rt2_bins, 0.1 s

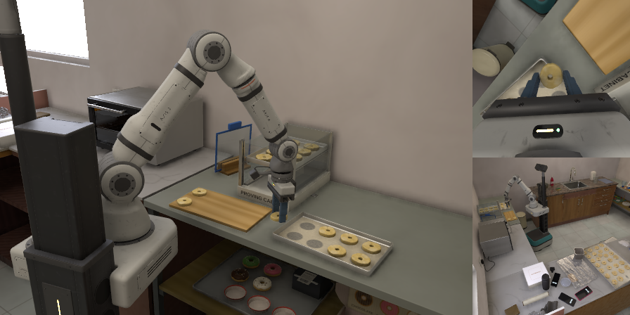R 373 -360 72, 0 1 -100, 81 59 1, 48. Base. Camera -822 -640 719, 88 32 -35, 34 -94 2

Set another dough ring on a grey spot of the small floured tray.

0 125 110 127 129 128 127 146 128 128 128
